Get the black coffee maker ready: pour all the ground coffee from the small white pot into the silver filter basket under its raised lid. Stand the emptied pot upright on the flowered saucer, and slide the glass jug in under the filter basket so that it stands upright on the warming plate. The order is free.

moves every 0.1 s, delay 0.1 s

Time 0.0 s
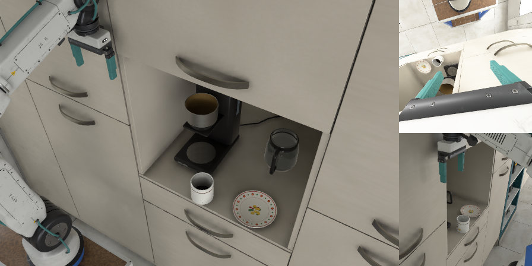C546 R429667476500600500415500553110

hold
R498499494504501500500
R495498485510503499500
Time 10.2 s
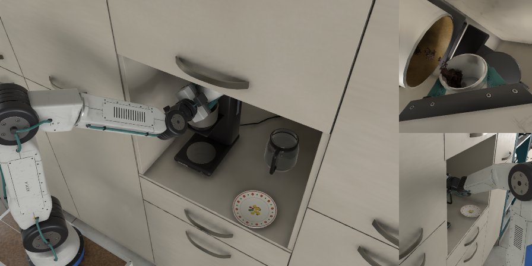C546 R510706508554506584443429541075

R494501501493499484500
R495501501494499484500
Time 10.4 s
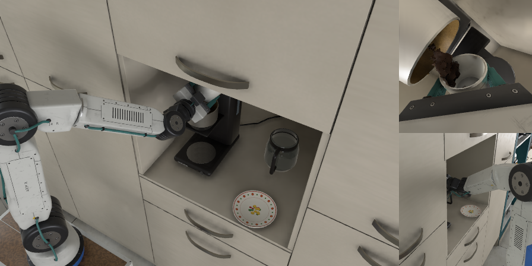C546 R508707508554505584435439545075

R495501500495500484500
R496502500495500485500
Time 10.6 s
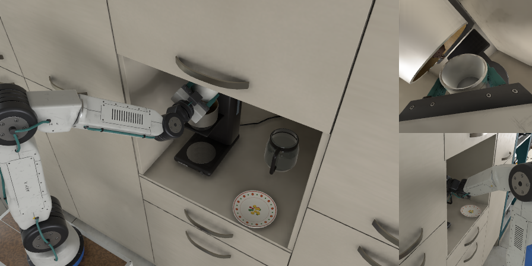C546 R507707508553502585427450547075

R496501499496500487500
R497500499497500489500
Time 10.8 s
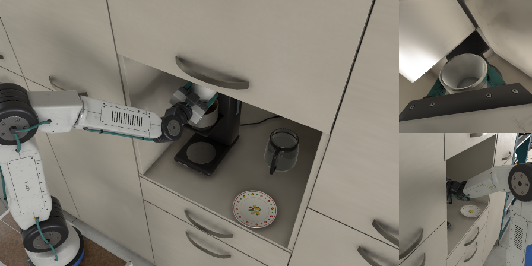C546 R506708508554499584422461549075

R498500500498500493500
hold
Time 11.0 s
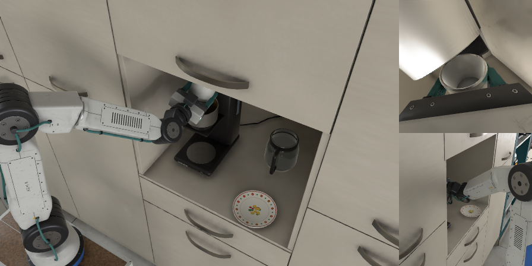C546 R505708508553497584419469550075

hold
hold
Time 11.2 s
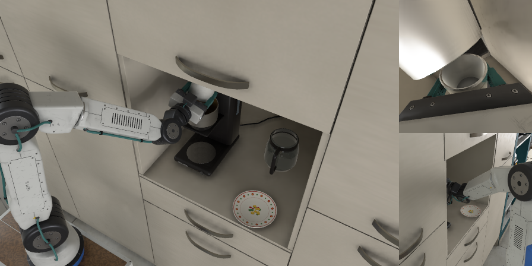C546 R505708508553496585418471550075

R503498499502500506500
R506497499505500513500
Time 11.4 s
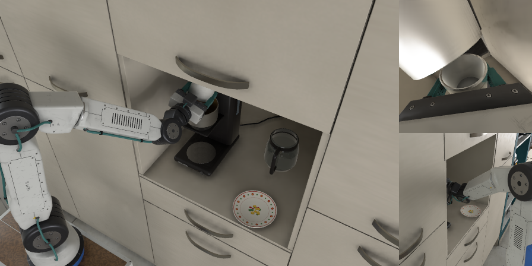C546 R505708508553497585419470550075

R508496499508500520500
R512495498511501527500
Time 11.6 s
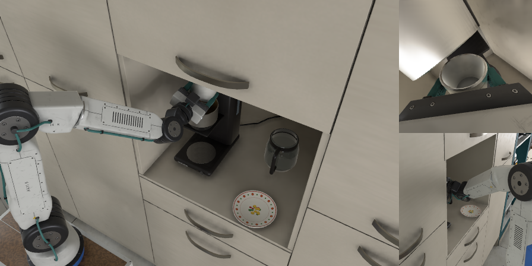C546 R507707508554499584423457548075

R516495495513502532500
R519496491514502534500
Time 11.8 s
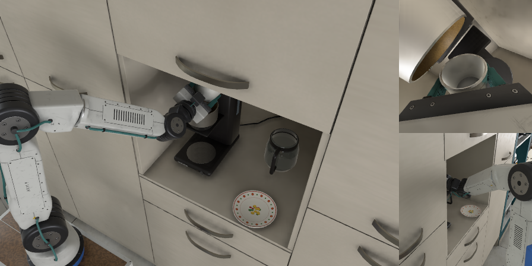C546 R510706507554503584436437544075

R524498483515502535500
R530499476516503535500
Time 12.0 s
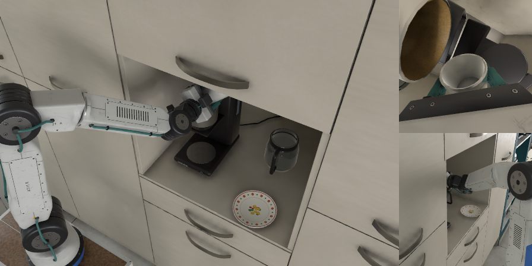C546 R515706505554508584456418536075

R535501469516504534500
R537503465516504534500
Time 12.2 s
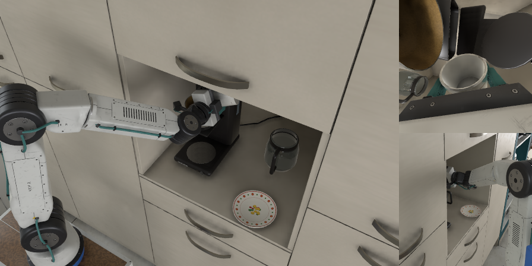C546 R522706499553512584480405526075

R537505463516505534500
R536507464515505534500
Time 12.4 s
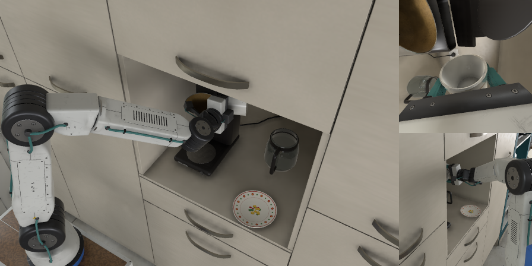C546 R530707491552516584506401514075

R532514467515504535500
R527524470515504535500
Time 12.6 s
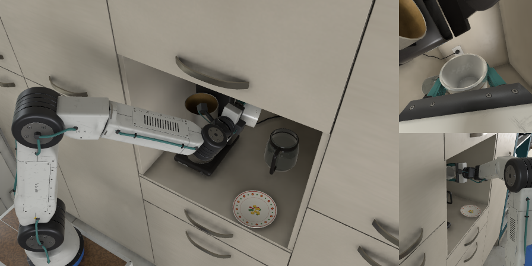C546 R538709483550519584532405503075

R520535474514505534500
R513543478513504533500
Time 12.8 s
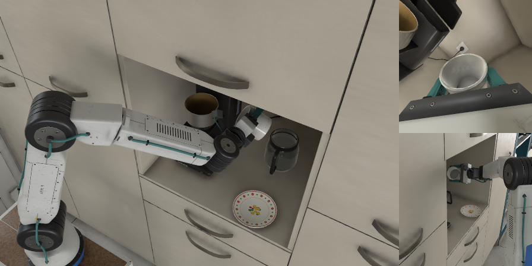C546 R543715476547523585556418491075

R508548482512503531500
R505550484511504529500
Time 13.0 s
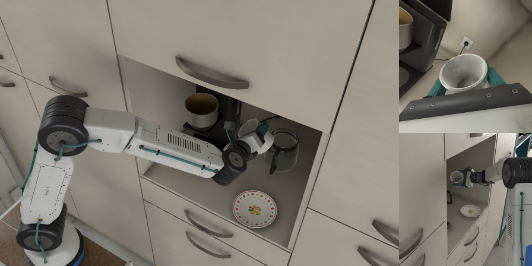C546 R545725472543525587575436482075

R502551486510505528500
R501551486510507527500
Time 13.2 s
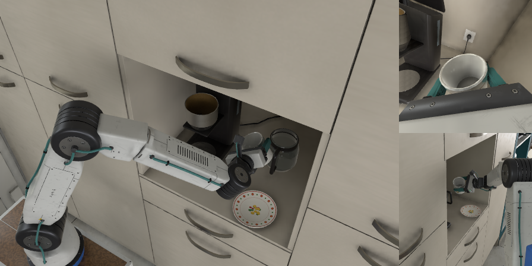C546 R546737468540527587586456474075

R499550486509512525500
R497547487508515521500
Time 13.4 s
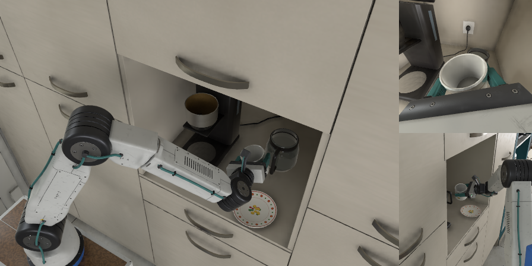C546 R546748465540529587591476466075

R496537490506514516500
R497526493504512511500
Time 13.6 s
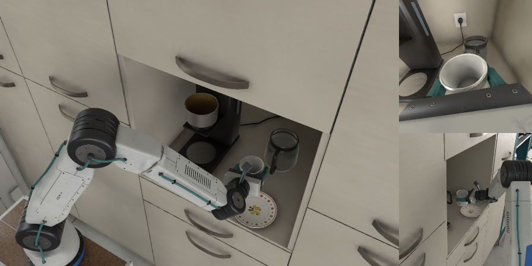C546 R546758463546530584589492454075

R498512496502507505500
hold
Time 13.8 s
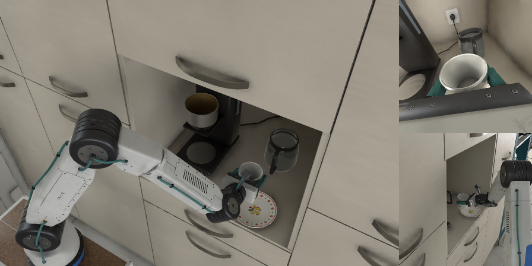C546 R545763461550531581585500447075

hold
hold
hold
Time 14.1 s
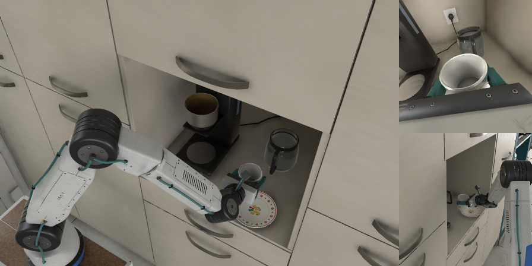C546 R545763461551531581585500447075

hold
R500499501
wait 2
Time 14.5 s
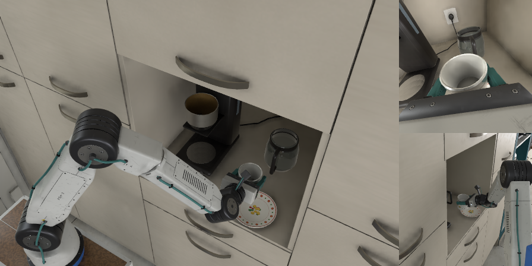C546 R545763461551531581585500447075

hold
R502503491
R504507482
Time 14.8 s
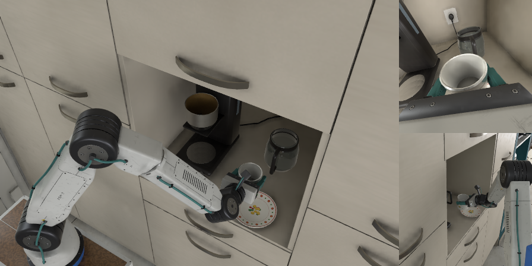C546 R545763461551531581585500447075

R507511474
R508514471499500501500
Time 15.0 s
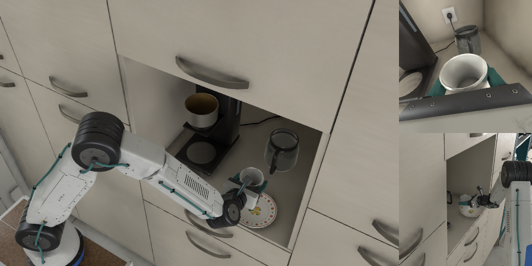C546 R546765456550531581585500447075

R507518475
R505520482
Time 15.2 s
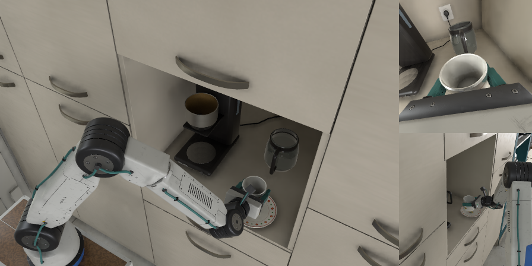C546 R548769450550532580585500447075

R503519490
R501515497500500500527
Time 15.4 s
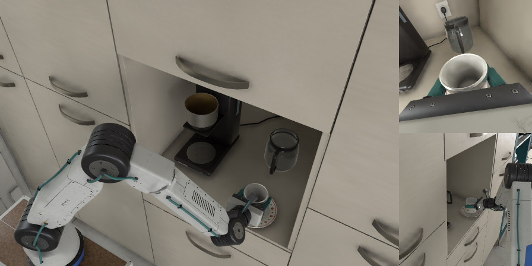C546 R549774446550532580585500447075

R500508500
hold
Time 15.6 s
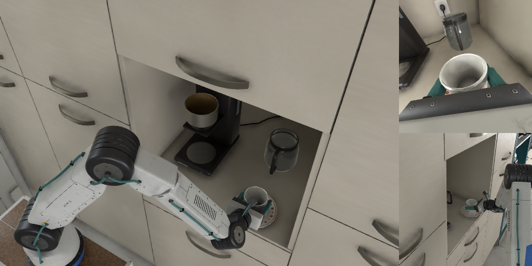C546 R549777446550532580585500447075

hold
hold
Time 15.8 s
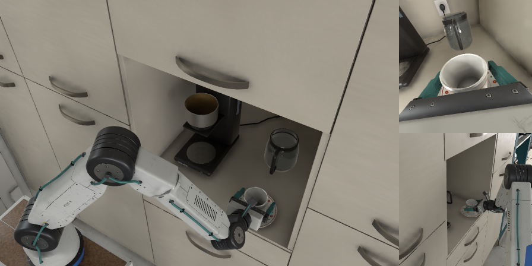C546 R549777446550532580585500447102

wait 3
R500490500
R500479500
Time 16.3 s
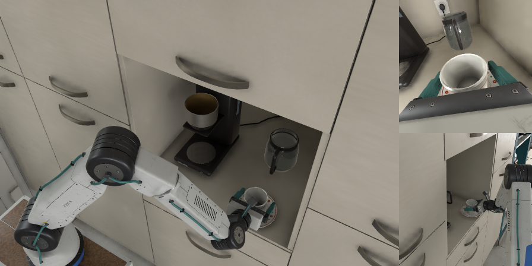C546 R549777446550532580585500447102

R502468502
R505462507499499500480
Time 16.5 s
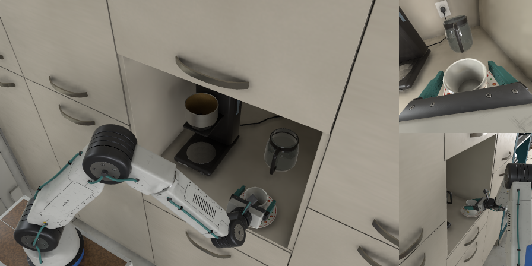C546 R549772446550532580585500447102

R512466520499498500500
R519474531499497501460
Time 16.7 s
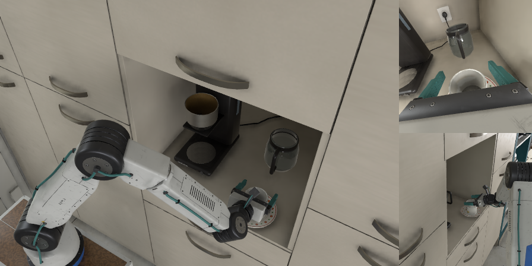C546 R550764447550533581585500448102

R520480537498496501460
R518483537498497501460
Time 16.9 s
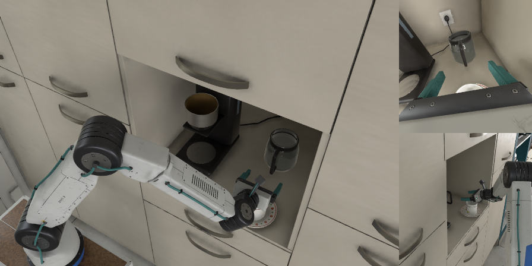C546 R555758454547534581586500450102

R513488531498499501460
R508492523498501501500
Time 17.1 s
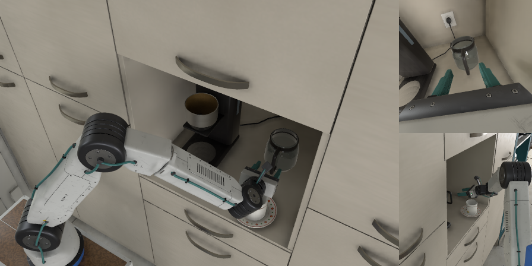C546 R559754462545535582588500452062

R503496512
hold
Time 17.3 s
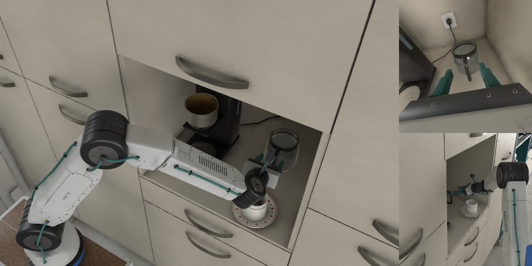C546 R561752468545537581587500451062

hold
hold
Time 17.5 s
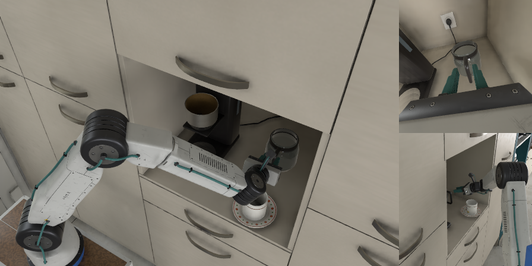C546 R561752469545537581587500451032

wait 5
R500500499
hold
hold
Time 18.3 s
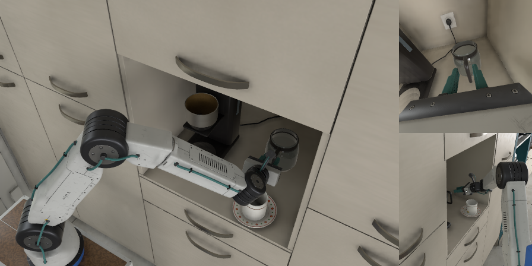C546 R561752468545537581587500451032

hold
R504505507
R508510515
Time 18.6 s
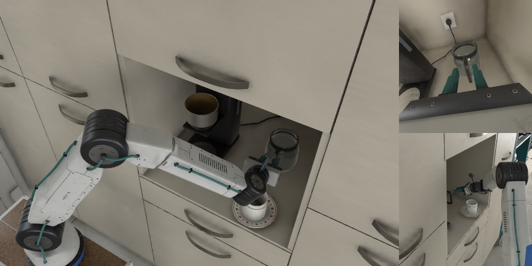C546 R561752469545537581587500451032

R510513519
R510511520
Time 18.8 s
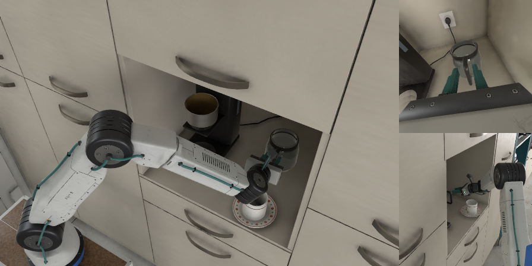C546 R563755473545537581587500451032

R511511520
R510510519
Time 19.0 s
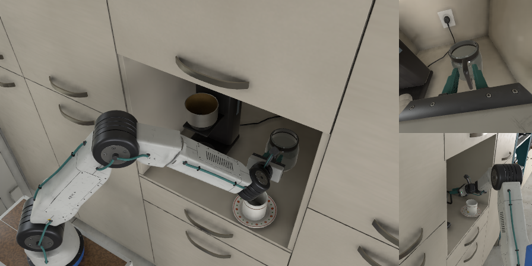C546 R566758477545537581587500451032

R509508516
R506506512
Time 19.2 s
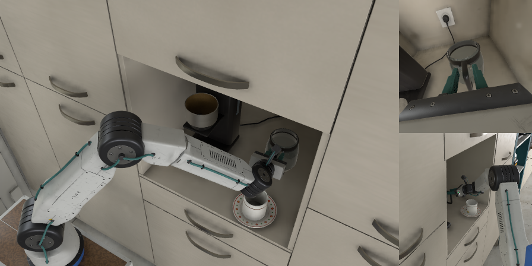C546 R568760481545537581587500451032

R503503507
hold
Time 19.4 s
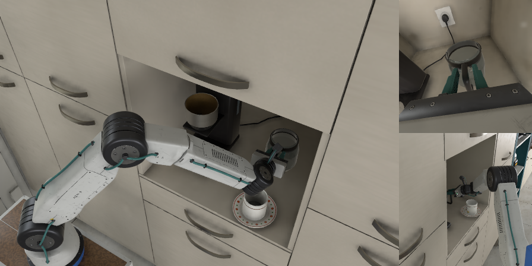C546 R569761483545537581587500451032

hold
R500500499500500500468
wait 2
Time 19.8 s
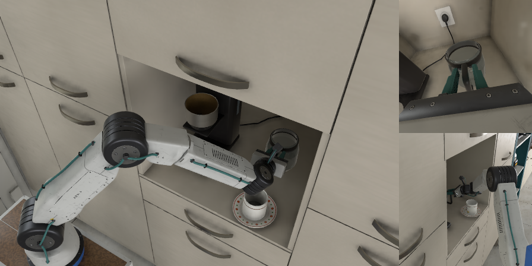C546 R569761483545537581587500451032

hold
hold
